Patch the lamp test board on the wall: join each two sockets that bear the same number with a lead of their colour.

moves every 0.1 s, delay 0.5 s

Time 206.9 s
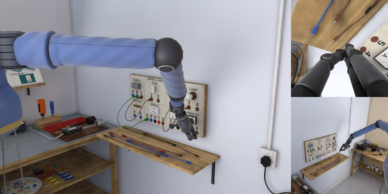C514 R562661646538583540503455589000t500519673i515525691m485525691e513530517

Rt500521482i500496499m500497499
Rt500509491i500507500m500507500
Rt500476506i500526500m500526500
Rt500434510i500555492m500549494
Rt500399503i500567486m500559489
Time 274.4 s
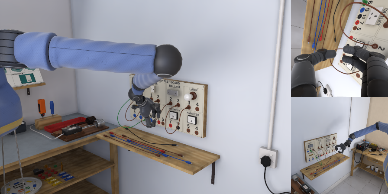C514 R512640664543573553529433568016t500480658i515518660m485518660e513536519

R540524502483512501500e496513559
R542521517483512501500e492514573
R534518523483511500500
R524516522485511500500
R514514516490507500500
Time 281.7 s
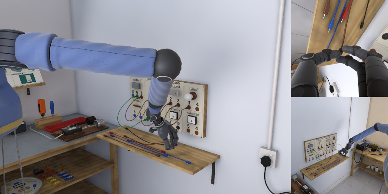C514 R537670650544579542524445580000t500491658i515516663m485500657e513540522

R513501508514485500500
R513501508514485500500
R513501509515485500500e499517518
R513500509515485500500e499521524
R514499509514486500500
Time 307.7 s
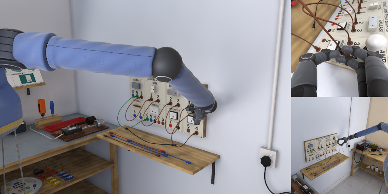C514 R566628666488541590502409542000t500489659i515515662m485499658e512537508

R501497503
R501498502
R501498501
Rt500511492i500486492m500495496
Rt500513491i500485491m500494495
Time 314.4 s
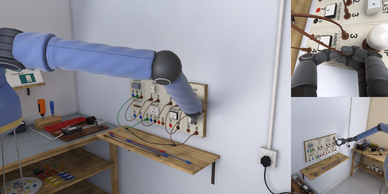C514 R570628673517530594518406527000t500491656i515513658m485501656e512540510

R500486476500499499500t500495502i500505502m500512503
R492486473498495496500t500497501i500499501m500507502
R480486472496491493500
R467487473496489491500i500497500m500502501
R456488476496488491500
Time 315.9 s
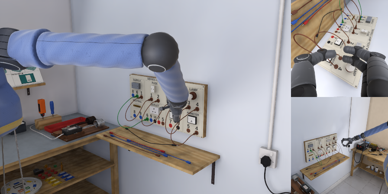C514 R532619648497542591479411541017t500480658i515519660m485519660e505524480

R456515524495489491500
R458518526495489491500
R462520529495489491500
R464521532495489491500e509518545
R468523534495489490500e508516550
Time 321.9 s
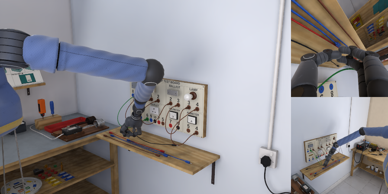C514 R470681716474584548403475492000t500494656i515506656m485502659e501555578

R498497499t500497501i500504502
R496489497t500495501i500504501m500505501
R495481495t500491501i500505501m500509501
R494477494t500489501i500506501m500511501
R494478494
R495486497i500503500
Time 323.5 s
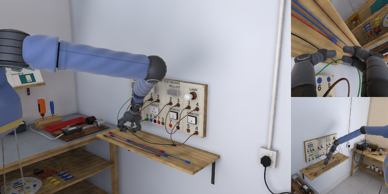C514 R468672714474584548403475492015t500480658i515517660m485517660e503551574

R501509501
R499504500
R499501499
Rt500500501
hold
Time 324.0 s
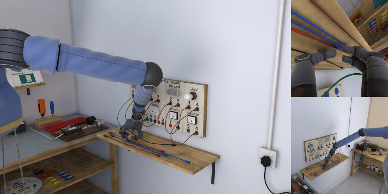C514 R470686718475584549404471501015t500480658i515517660m485517660e499560579

R498501499
Rt500504501i500496500m500496501
Rt500505501i500495500
Ri500495500m500495500
Rt500504500i500495500m500494500
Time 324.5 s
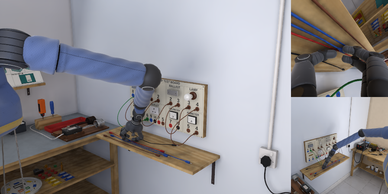C514 R471689719477584550404472502014t500481658i515518660m485517660e498561580

Rt500504500i500500499m500495500
Rt500504500i500501500m500495500
Rt500499500i500501500m500494500
Rm500495500
Rt500501499m500500499
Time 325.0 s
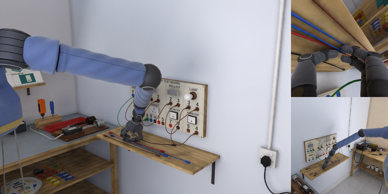C514 R471689719477584550404472502005t500486659i515514660m485514660e498561580

Rt500506497i500496498m500498497
Rt500511494i500492496m500494495
Rt500513492i500489495m500491495
Rt500510494
Ri500491496
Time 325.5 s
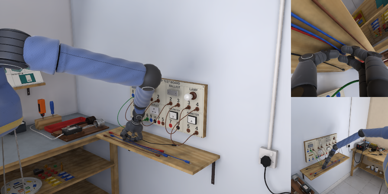C514 R471690719477584550404472502000t500488659i515513660m485505661e498561580

R499498499t500510494i500491496m500492496
R499493498
R497487497i500491496
R493479495t500507495i500493497m500494497
R491475493t500504498i500496499m500497499e506487493
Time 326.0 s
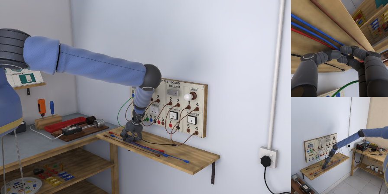C514 R471690719476584549404472502000t500493657i515511658m485503658e498562581

R494482495
hold
R499499499
hold
hold
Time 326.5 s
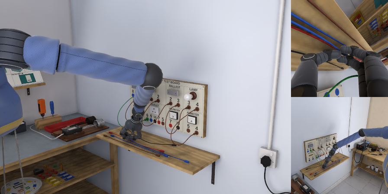C514 R470685717476584549404472502000t500493657i515510659m485503658e500559578

hold
R510500504
R522503509
R527505510
R525505509
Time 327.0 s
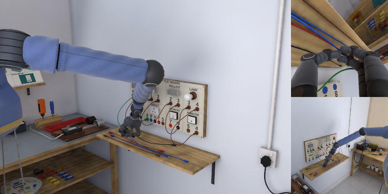C514 R469681716476584549404472502000t500493658i515510659m485503659e501556577

R518508508
R509511506
R502510503
R499507500
R499503499
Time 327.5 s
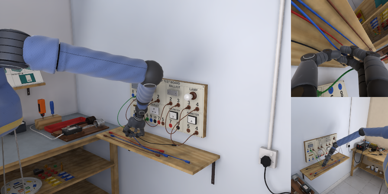C514 R477683719476584549404471502000t500493658i515510659m485503659e500557579

R499500499
hold
hold
hold
hold
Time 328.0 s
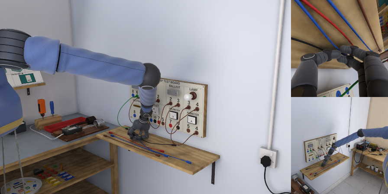C514 R482689722476584549404471502000t500493658i515510659m485503659e497561583

Rt500503498i500497499m500498499
Rt500497499i500502500m500505500
Rt500490501i500507501m500512501
Rt500488501i500508501m500514501
hold
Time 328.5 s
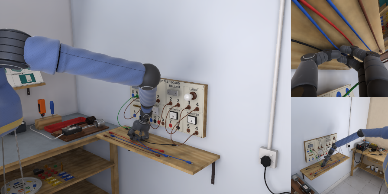C514 R482689722476584549404472502000t500493658i515510659m485503659e497561583

Rt500493500
hold
hold
Rt500498501
hold
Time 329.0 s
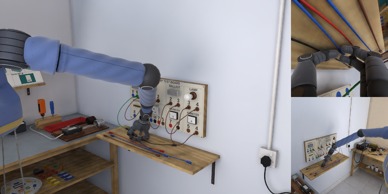C514 R482689722476584550404472502007t500485658i515515660m485513660e497561583

R495490495
R489475489
R485464485t500501501e511482483
R482461483t500502500e511480483
R486469488e508485487
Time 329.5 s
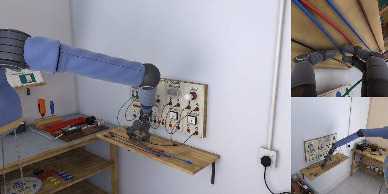C514 R482689722477584549404472502016t500479658i515518660m485518660e497561583

R493486494
hold
hold
hold
hold
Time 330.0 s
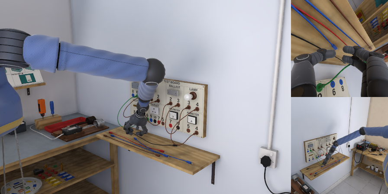C514 R477676717477583550404472502017t500479659i515518660m485518660e503553575

hold
R498497498
hold
hold
hold
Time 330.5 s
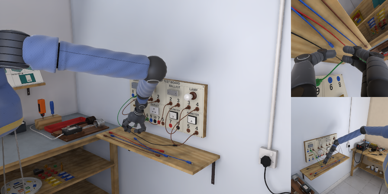C514 R475673715476584550404472502016t500480659i515518660m485518660e504552573

R504511508501503498500
R509523515501507495500
R509528518501508494500
R509525518502507494500
R507521512501505496500
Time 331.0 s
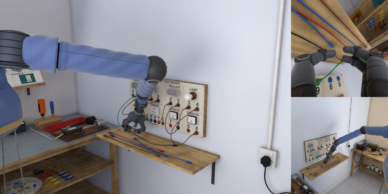C514 R475673715476584550404472502016t500480659i515518660m485518660e504551573

R505513506
R502508502
R500505500
hold
hold
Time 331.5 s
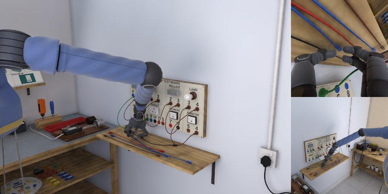C514 R480686723488584553403479512016t500480659i515518660m485518660e499559580

hold
Rt500501500
Rt500505500i500496501m500495500
hold
Rt500505500i500495501m500495500
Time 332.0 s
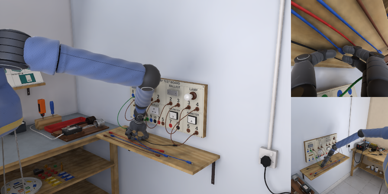C514 R481689724489584553403479513016t500480659i515518660m485518660e497562582

Rt500504500i500495500m500495500
Rt500504500i500495500m500495500
Rt500504500i500495500m500495500
Rt500498500i500499500m500495500
Rm500495500
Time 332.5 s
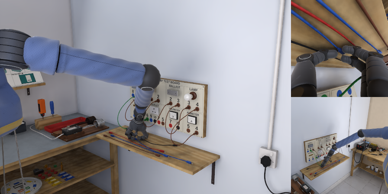C514 R481689724489584553403479513009t500484659i515516660m485514660e497562583

Rt500498499m500495499
Rt500506497i500495498m500497498
Rt500512494i500491497m500495496
Rt500514492i500489495m500493494
R499499499i500488495
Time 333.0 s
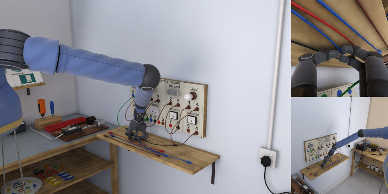C514 R481689724489584553403479513002t500487659i515515661m485508660e497562583

R498495498i500487494m500495497
R496489496t500512493
R491480491t500510494i500488494m500497498e506488491
R486475488t500507496i500490496m500499500
R490483491t500505497i500492496m500500501
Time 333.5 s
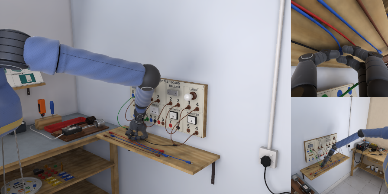C514 R481689724489584553403479513000t500489658i515515660m485501657e497562583

hold
hold
Rm500499499
hold
hold
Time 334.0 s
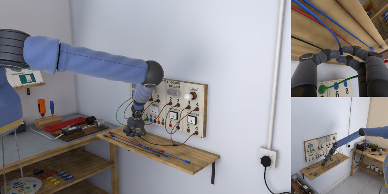C514 R478682721490584554403480513000t500490658i515516661m485502658e500557578

R498497499
Ri500492496
R492491495500498501500t500508496i500490496m500497499
R482482490500496502500t500508495m500497498
R478476486499495503500i500490495
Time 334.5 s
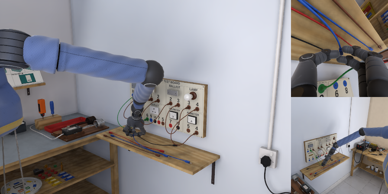C514 R478682721490584553403480513000t500490658i515515661m485502658e501557578

R477475485499494503500t500508495i500489495m500497498
R475478489498499498500t500510494i500488494m500495498
R474483494496507491500t500512492i500486493m500494497
R466488503495512488500t500514491i500484492m500493496e490495530
R456493510495513487500t500515489i500483490m500492494e481499548
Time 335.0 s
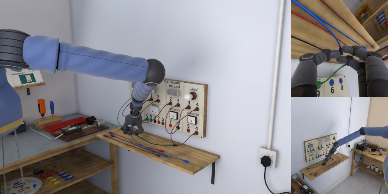C514 R473677718486584553403478510000t500490659i515515661m485502658e502555575

R452498517495513486500t500517488i500481490m500491494e472514557
R455503522496513486500i500481489e463533558
R466508528496512487500t500517488i500480489m500491494e456544556
R483513534496512487500e451543555
R500516536496513487500e449535553
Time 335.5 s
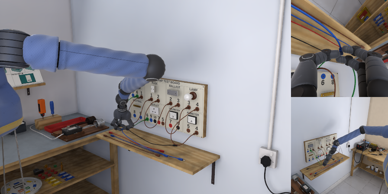C514 R458668714500587549402489519000t500490659i515516662m485500658e502550578

R519514533495513486500e452521549
R534511529495513485500e456510544
R541507525496514485500e458504541
R543501521496514485500
R543495520496513485500
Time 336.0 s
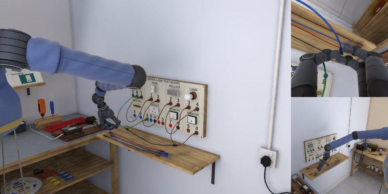C514 R442673729530587539410513541000t500491658i515516662m485500657e482566607

R538492518496513486500e448506537
R529490514496513486500e441507537
R519490509497511487500e443508532
R508492504498506492500
hold
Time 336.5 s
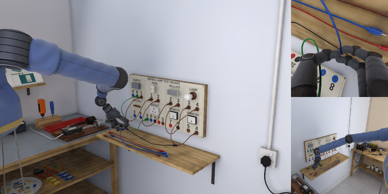C514 R463677744559578520429538559000t500491658i515516662m485500657e459571630

Rt500515489i500481490m500492495
Rt500512492i500484492m500495497
Rt500509495i500487494m500497499
Rt500508495i500488494m500498499
R497498500
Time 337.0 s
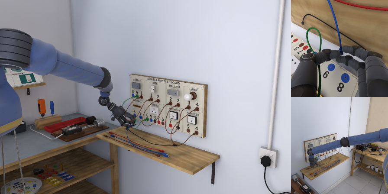C514 R475673750574567504448553567000t500491658i515516662m485500657e435573645

Rt500509494i500488494m500497498
hold
hold
hold
R503487499501501499500
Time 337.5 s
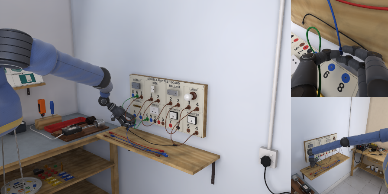C514 R475673750575566504449553567000t500490659i515515662m485501658e435573645

R507475498502501498500
R509470497502501499500
R510473497502501499500t500510494i500487494
R509482502t500512492i500486492m500495496
R507493506t500509494i500488494m500497498
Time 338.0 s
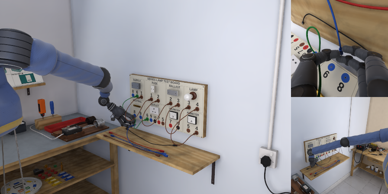C514 R475673750575566504449553567000t500490659i515515662m485501658e435573645

R504498506
R502498504
R502497502
R502497500
hold
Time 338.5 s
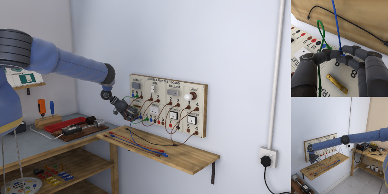C514 R481661750576565506451552570000t500490659i515516662m485501658e441568644

R500498499t500511493i500486493m500495497
Rt500512492i500485492m500494496
Rt500514490i500483491m500493495
Rt500518487i500480488m500490493
R501498501t500520485i500478487m500488492
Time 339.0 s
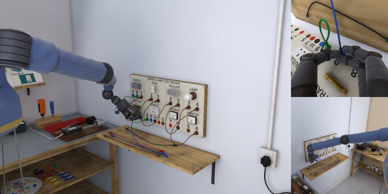C514 R483661753576565505451552570000t500490659i515516662m485501658e439567645

R504498503
R505497504t500520485
R506496504i500477486
R507497503
R506497502
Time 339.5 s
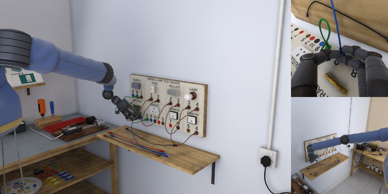C514 R483661753576565505451552570000t500491659i515516662m485500658e439567645

hold
hold
hold
R501498500t500518487i500479488m500492494
R498498499t500508493i500487492m500502498
